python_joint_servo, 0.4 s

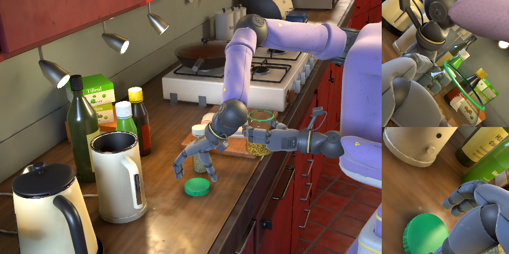R joints -61 144 37 82 79 -69 117, 597 -412 42, 0 1 -100, 35 -94 -1, 82, tips 17 -8 105, 26 89 107, 7 89 107. L joints 56 -17 -76 69 -12 -11 146, 413 -339 130, -28 -96 1, -96 28 0, 71, tips 17 6 105, 26 -81 107, 7 -81 107. Torso joints 340. Camera 1391 261 666, -69 -59 -42, -63 77 -5
right.servo_j([-1.059, 2.515, 0.652, 1.427, 1.382, -1.199, 2.037])
right.gripper.move(0.082)
right.move_thumb(0.017, -0.008, 0.105)
right.move_index(0.026, 0.089, 0.107)
right.move_middle(0.007, 0.089, 0.107)
left.servo_j([0.973, -0.294, -1.333, 1.210, -0.213, -0.195, 2.555])
left.gripper.move(0.071)
left.move_thumb(0.017, 0.006, 0.105)
left.move_index(0.026, -0.081, 0.107)
left.move_middle(0.007, -0.081, 0.107)
torso.move(0.340)

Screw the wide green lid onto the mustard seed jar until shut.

right.servo_j([-1.088, 2.533, 0.652, 1.399, 1.379, -1.191, 2.050])
right.move_index(0.026, 0.089, 0.106)
left.servo_j([0.975, -0.293, -1.334, 1.212, -0.211, -0.197, 2.555])
left.gripper.move(0.056)
left.move_thumb(0.016, -0.015, 0.107)
left.move_index(0.026, -0.049, 0.101)
left.move_middle(0.007, -0.063, 0.106)
